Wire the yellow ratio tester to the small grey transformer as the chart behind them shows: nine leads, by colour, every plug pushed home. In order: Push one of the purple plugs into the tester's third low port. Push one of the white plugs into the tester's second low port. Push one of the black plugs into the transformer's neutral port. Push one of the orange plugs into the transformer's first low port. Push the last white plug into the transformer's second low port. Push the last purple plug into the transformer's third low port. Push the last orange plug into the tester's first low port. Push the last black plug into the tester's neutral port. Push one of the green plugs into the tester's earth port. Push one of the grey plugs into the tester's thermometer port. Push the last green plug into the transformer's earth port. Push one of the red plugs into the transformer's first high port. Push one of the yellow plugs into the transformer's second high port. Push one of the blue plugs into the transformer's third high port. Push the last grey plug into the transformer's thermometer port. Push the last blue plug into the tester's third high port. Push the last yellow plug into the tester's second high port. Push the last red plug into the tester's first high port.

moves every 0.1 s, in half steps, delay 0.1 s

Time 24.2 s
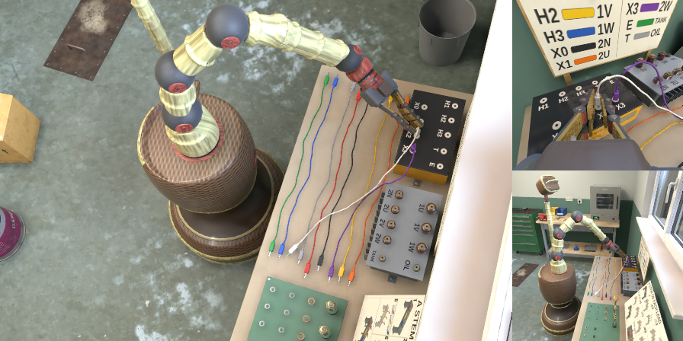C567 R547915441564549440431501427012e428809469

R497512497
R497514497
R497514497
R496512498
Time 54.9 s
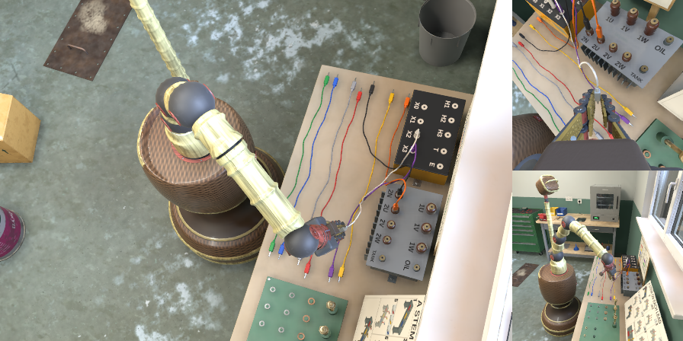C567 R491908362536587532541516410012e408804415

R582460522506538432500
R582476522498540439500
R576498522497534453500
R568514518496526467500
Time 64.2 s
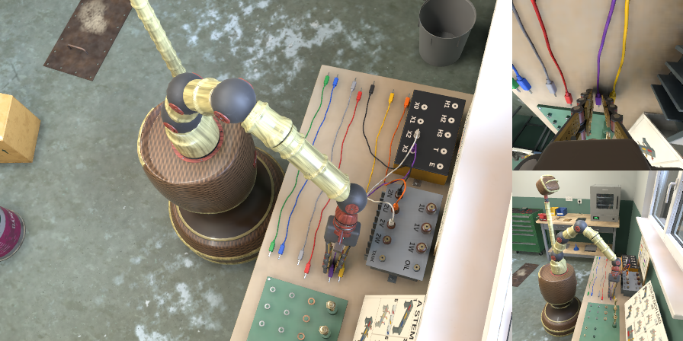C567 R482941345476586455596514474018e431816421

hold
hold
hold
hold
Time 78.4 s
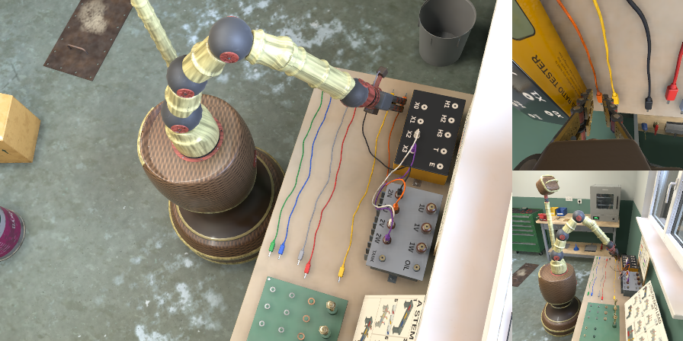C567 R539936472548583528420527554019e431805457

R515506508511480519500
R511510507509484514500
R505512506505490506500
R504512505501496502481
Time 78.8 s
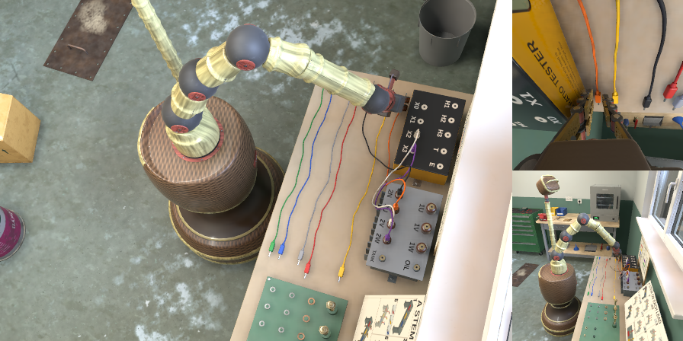C567 R543939474533586539411514543019e440811454

R501508502
R500504500
hold
hold
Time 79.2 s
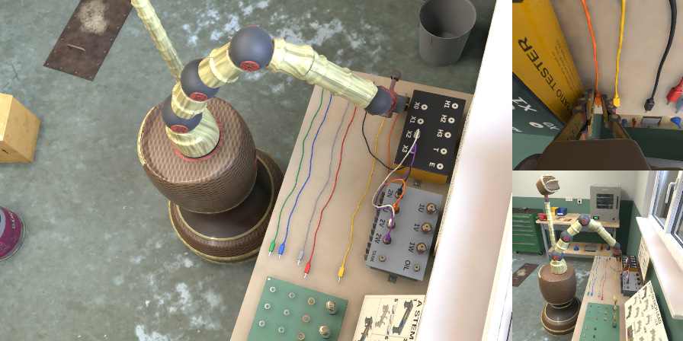C567 R543941474532586540411514543013e442812454

hold
hold
hold
R497496500
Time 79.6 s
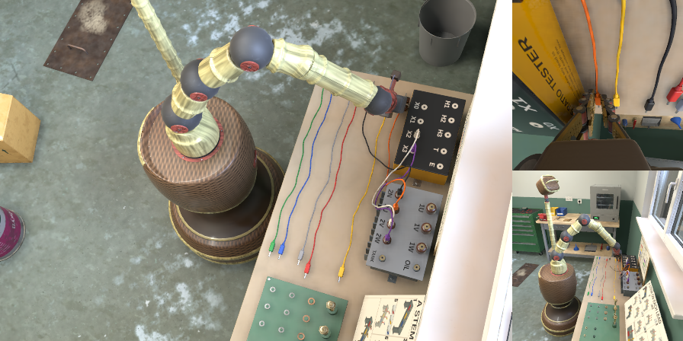C567 R543941474532586540411514543012e442812454

R497492500
R497478500498500501500
R496458501497496503500
R498434504488486508500
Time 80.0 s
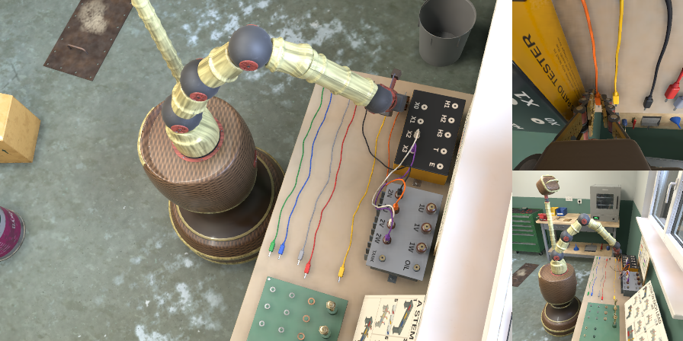C567 R543938475531587539410513542012e441812454

R504414505476476512500
R508406506462466517500
R512402508451458520500
R512400511445456518500
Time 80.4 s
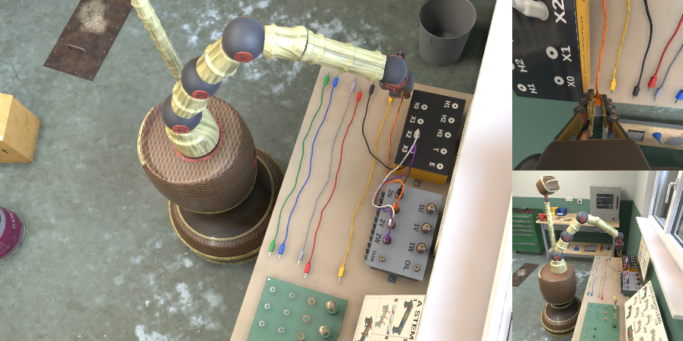C567 R544921476516595525403511521012e438808458

R510402512439456512500
R506408510437458506500
R504420505436460499500
R502448487437458493500
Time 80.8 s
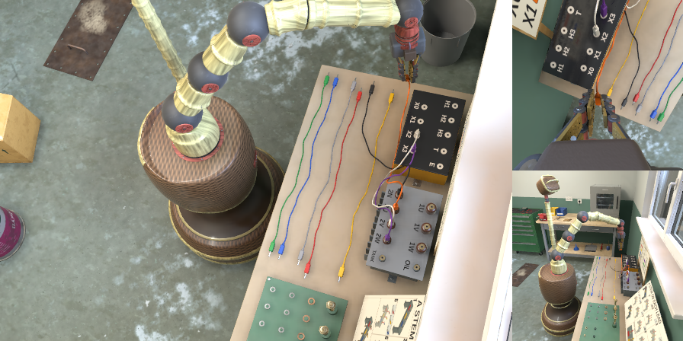C567 R546901479507599484401505486012e440810470

R500480469437458488500
R500506450438456479500
R499520440441454474500
R495528439448456473500
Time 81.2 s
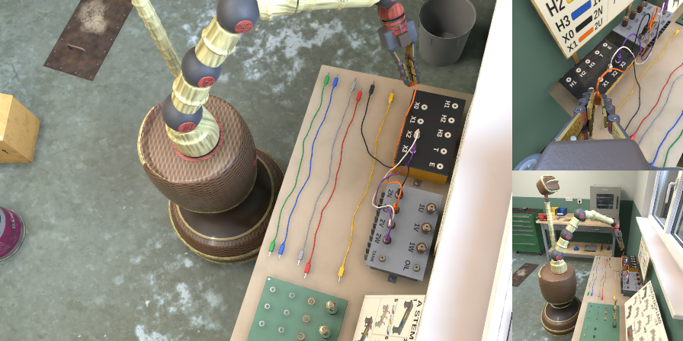C567 R547899471528580447411501454012e434807478

R495530441457458474500
R502534446467464476500
R511536448478472480500
R518534459488482489500
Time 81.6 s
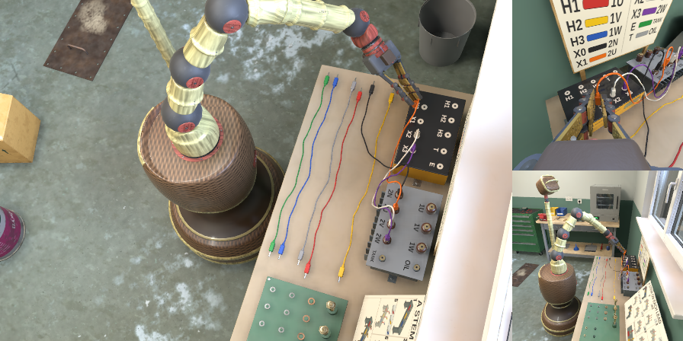C567 R547906458557555439427500431012e428804477

R517526470495492497500
R510514481499498498500
R505504490
hold
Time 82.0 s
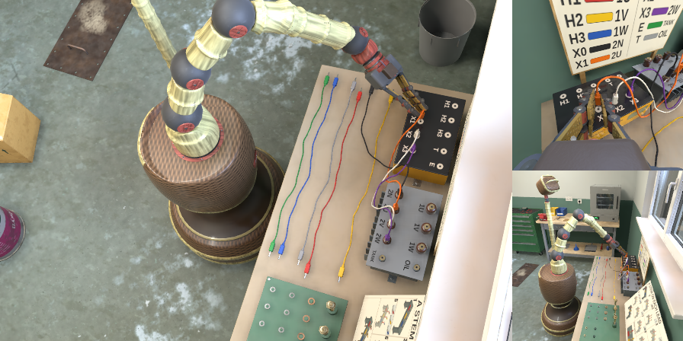C567 R551911453562550440431500428012e432807475

hold
hold
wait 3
R497498497
R496502498499500496500e514502504
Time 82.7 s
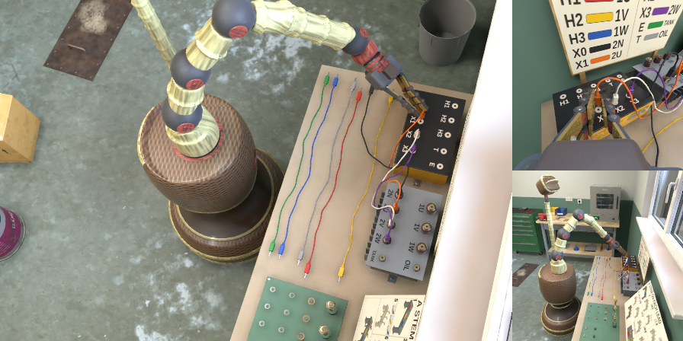C567 R551911453563550440431500428012e432807475

R497506500500500494500
R497508500
R496510498500500497500
R496508498
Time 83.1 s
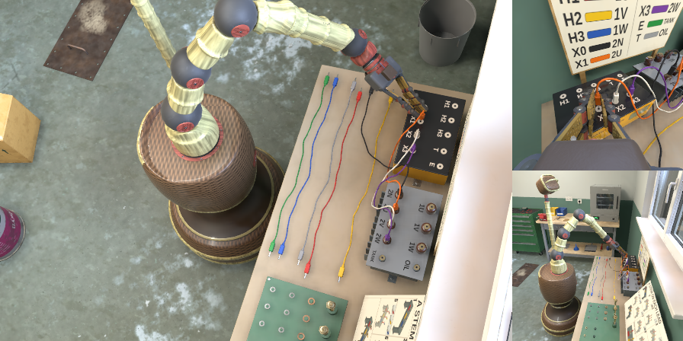C567 R551913453564549440431502428012e433807475

R497508500
R499508498
R499508498
R499510498
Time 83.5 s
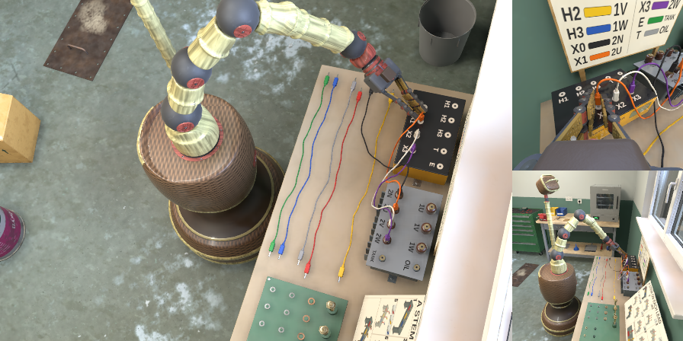C567 R551915453564548440431502428012e434808476

R499514498
R499514496
R497514497
R497516497
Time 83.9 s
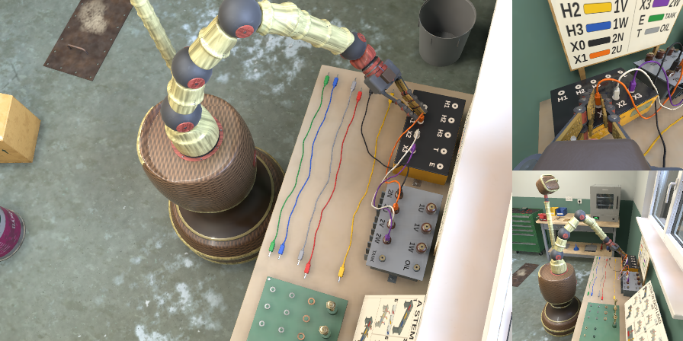C567 R551917453564547440431502428012e436809476

R497520497
R497524497
R499524496
R497524497
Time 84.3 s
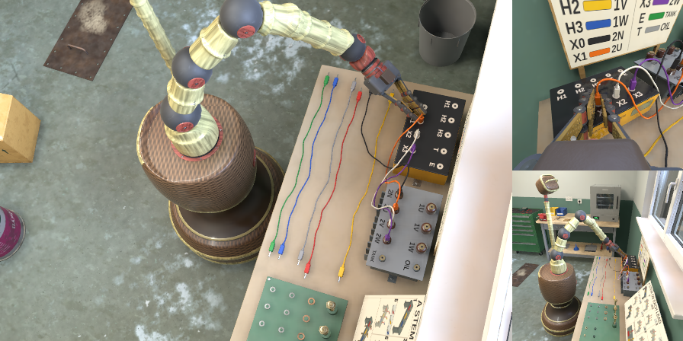C567 R551918453565546440431502428012e437810476

R499498498500500500500
R499498498503500503500
hold
R497498497
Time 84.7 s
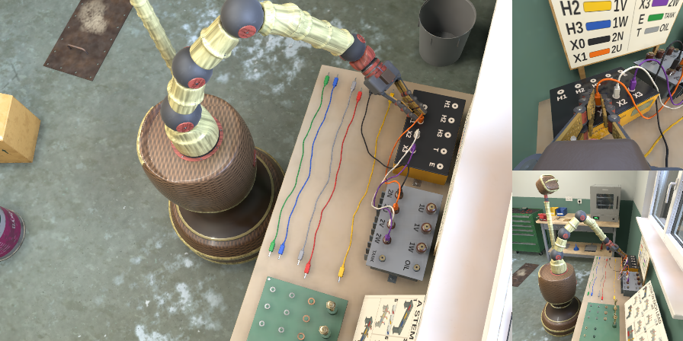C567 R551918453564547439431502428012e437810477

hold
hold
R497498497501498502510
R496498498503498503507
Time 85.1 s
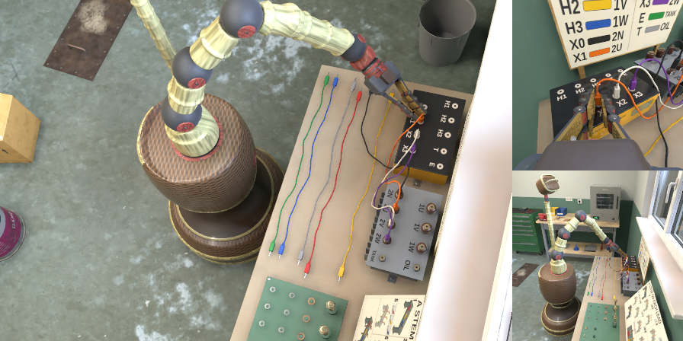C567 R551918453565547440431502428012e436810476

hold
hold
hold
R499496498
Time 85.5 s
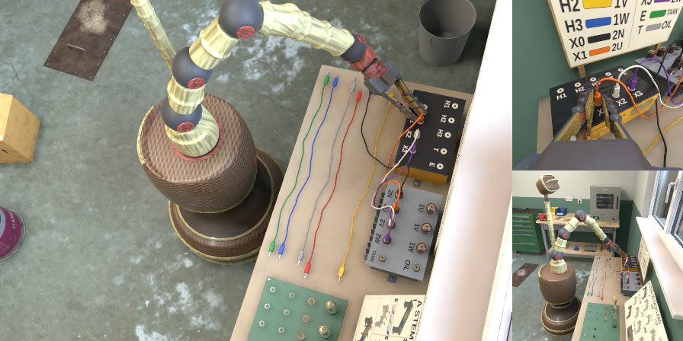C567 R551918453564548441431502427020e436809476

hold
hold
R497494500
R491488505501502502500
R483480511503504503500
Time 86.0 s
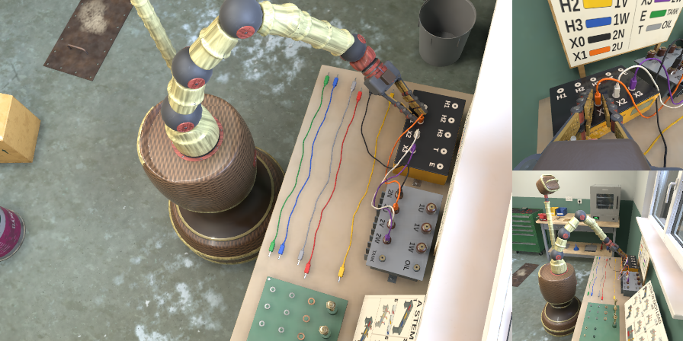C567 R551918453564549441431502427019e436809476

R479466518508512509500
R474456525514524520500
R476456528523532527500
R478466527533538533500
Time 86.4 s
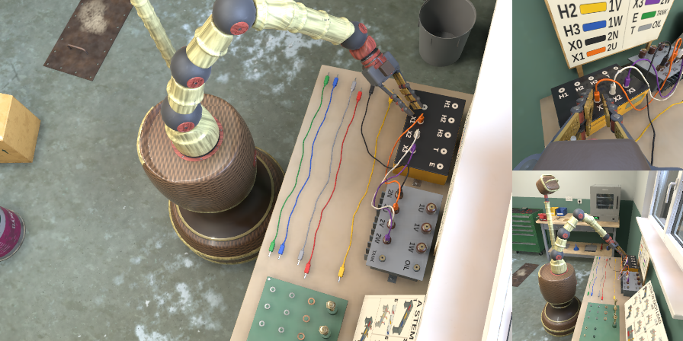C567 R547912457555556438425501434019e432806477

R477478525540540535500
R472492526550542534500
R467506526557542530500
R463518524560540525500
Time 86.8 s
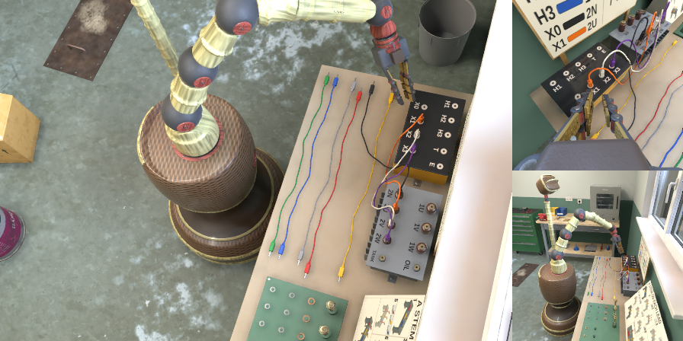C567 R542908463521583448409496458019e435806476

R457528523562540518500
R451532523565540508500
R447534524565538500500
R444532527563538491500
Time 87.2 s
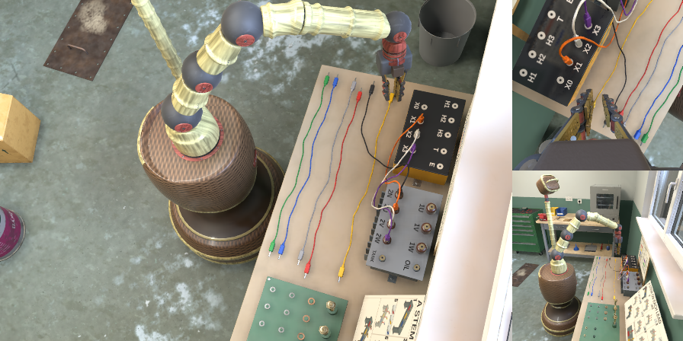C567 R533914469499599487401497484019e436806467

R442536528559540486500
R442538531555542482500
R448542531547540478500
R459546526536532480500
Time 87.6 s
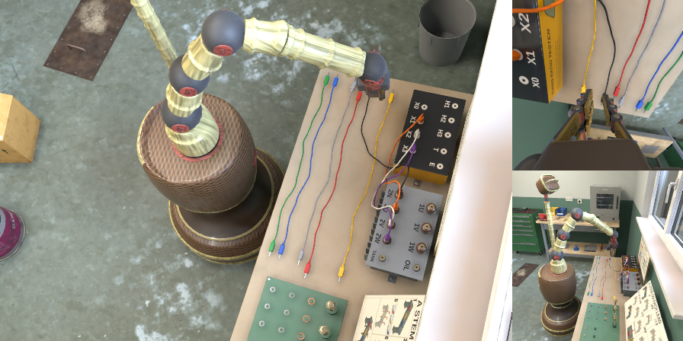C567 R521923476511595529401507513019e426800458

R473548520522524486500
R490544513512514492500
R498532507
R500516503
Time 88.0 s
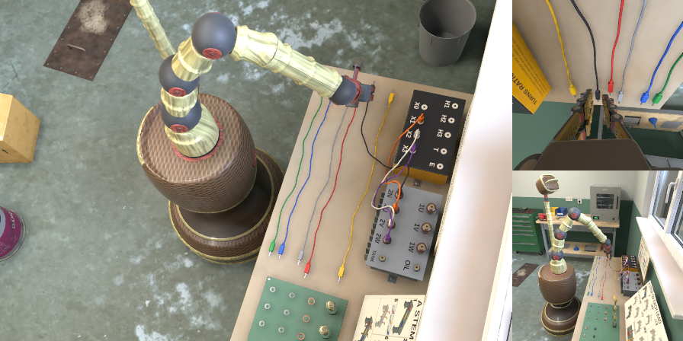C567 R516933482528586543406514533019e423800456

hold
R497498500
hold
hold
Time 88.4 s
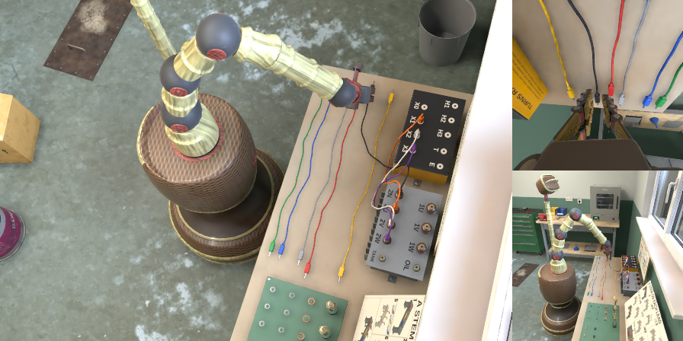C567 R516935482528586543407514533019e424801457

hold
R498498501
R502500506
R506506516
R509512523
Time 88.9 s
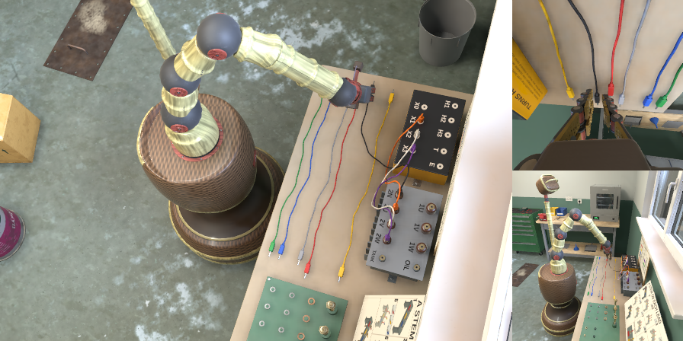C567 R516936483528586543407514533019e425801457

R510518521
R507518515502500499481
R502512506
R500504500
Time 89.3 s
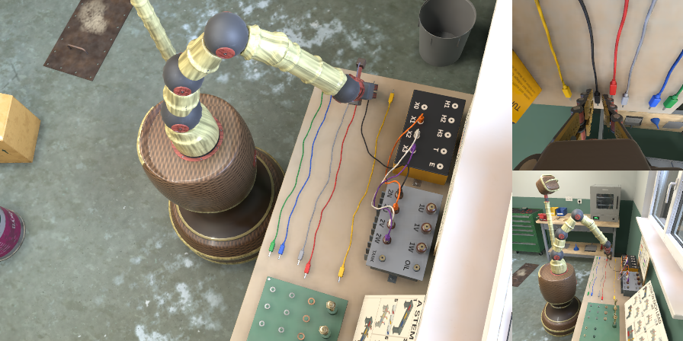C567 R519940488528586543407514533019e429804459

hold
R499498498
hold
hold
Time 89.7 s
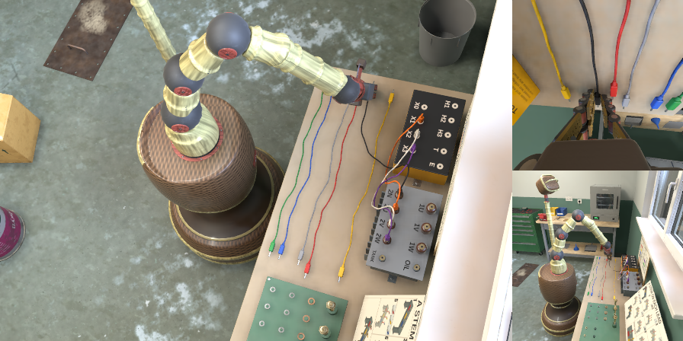C567 R519941488528586543407514533013e429804459

hold
hold
R499496498
R499490498
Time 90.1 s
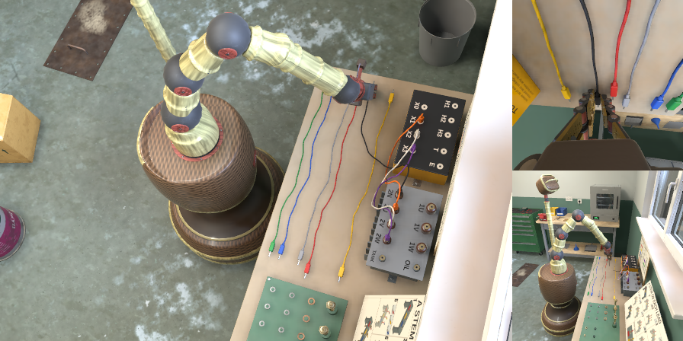C567 R519941488528586543407514533012e429804459

R499478498498500501500
R500462497496496501500
R509448492490484506500
R524440485481472511500
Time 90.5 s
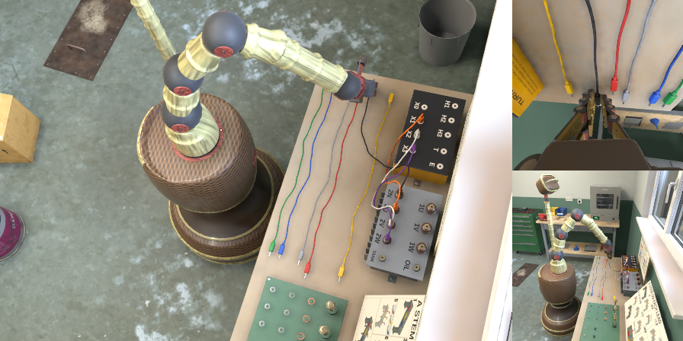C567 R519936488526587542406514530012e427802459

R539444478469462516500
R549448474459456516500
R553450473448456513500
R550450476442456509500
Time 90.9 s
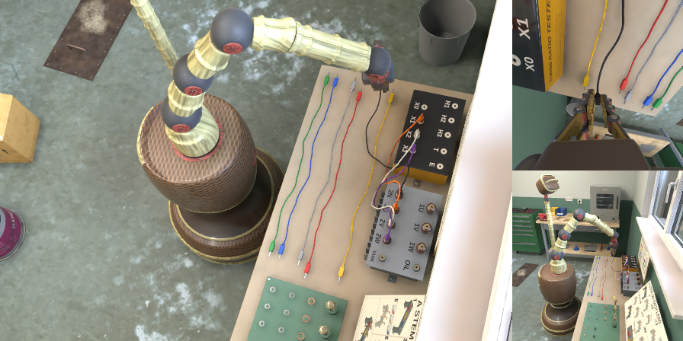C567 R528924483507597523400507499012e432804462

R544450478439458502500
R543450479438460495500
R540452482437462488500
R536456480436462481500
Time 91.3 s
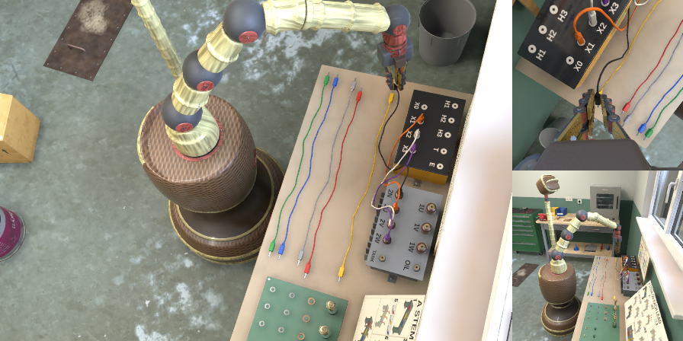C567 R539914478506598481405499468012e438808471

R530460480436460473500
R527464480439460465500
R526474478445462460500
R525488474452464459500
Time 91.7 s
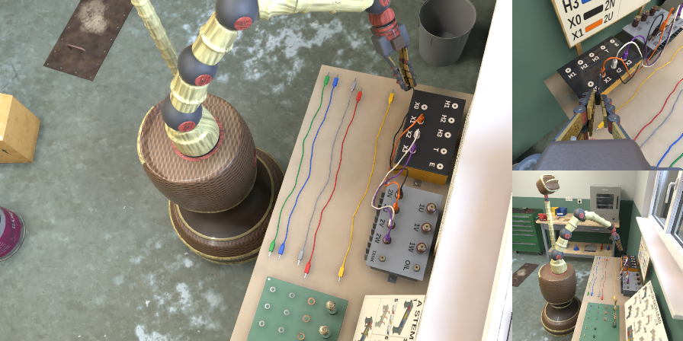C567 R546907474535576445417498444012e434807480

R529506470464468467500
R531518466476476475500
R528522468487486485500
R521520475
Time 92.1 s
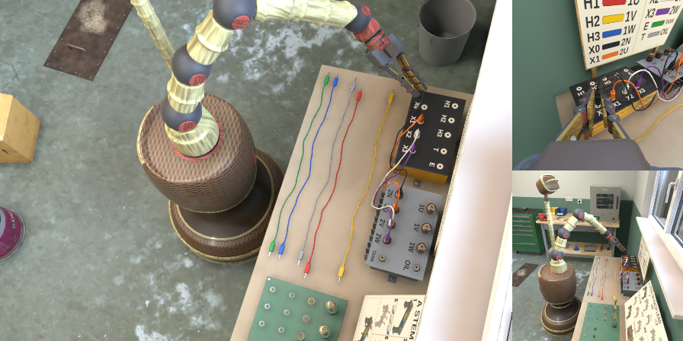C567 R552908467561552440430500429012e432807481

R511512485499498498500
R504504492
hold
hold
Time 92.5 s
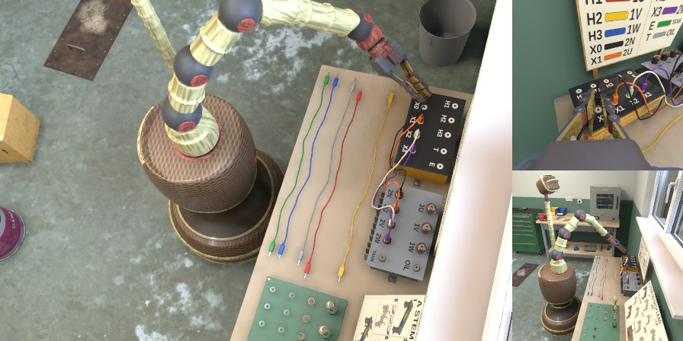C567 R555911465562550440431500428012e435809480

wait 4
R497498500
R497502500500500497500
R497506500
R497508500
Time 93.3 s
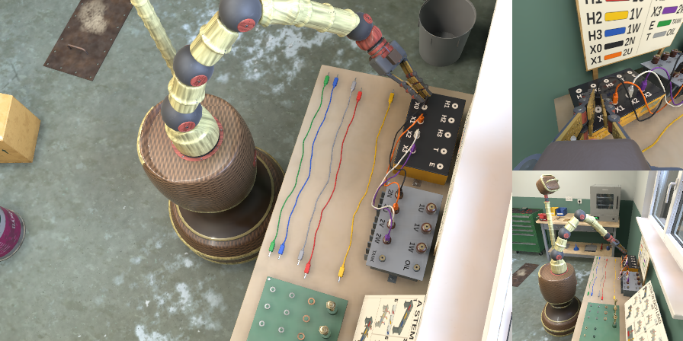C567 R555911465563550440431500428012e435810481

R497508500
R496508498
R497508497
R497508497
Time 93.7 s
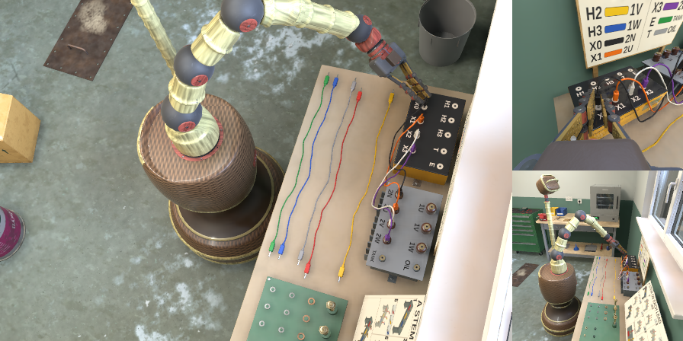C567 R555914465563549440431501428012e436811481

R499508498
R499510498
R499514498
R497516497
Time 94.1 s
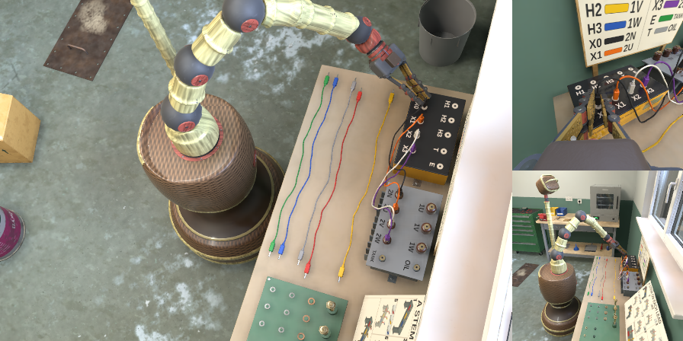C567 R555915465563549440431501428012e438812482

R497512497
R496516498
R497520497
R497524497
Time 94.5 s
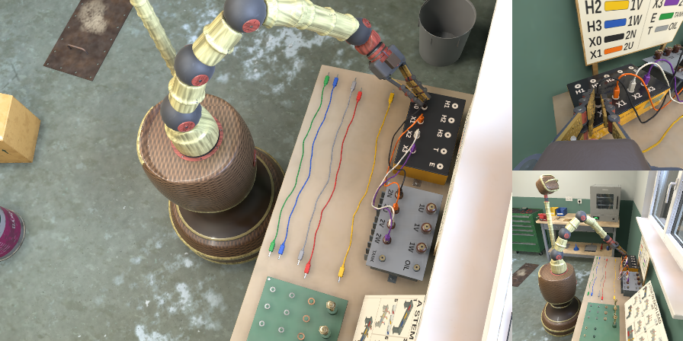C567 R555917465564548440431501428012e439813482

R497522497
R497524497
R497528497
R499498498501500502500
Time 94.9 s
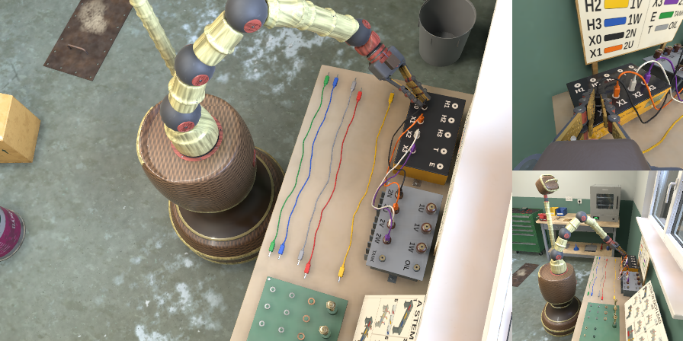C567 R555918465564547439430501428012e440814483

R499498498501498504500
hold
R496498498
hold
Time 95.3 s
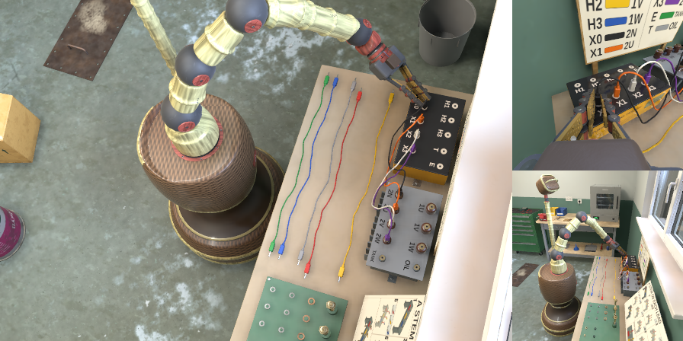C567 R555918465563548439431500428012e439813482

hold
R496498498503500503510
R496498498503500503507
hold
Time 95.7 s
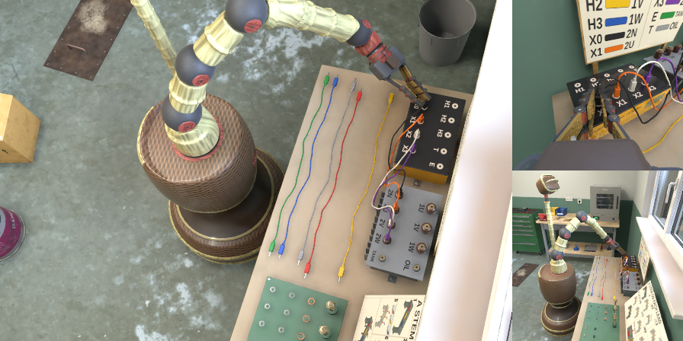C567 R555918465563548440431500428012e439813482

hold
hold
hold
hold
